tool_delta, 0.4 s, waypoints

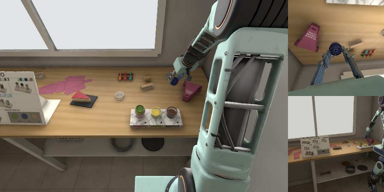R 186 514 610, -11 91 40, -96 0 -28, 45. Base. Camera 1535, 0 74 67, 100 0 0

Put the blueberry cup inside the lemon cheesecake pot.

R593617460487501473498
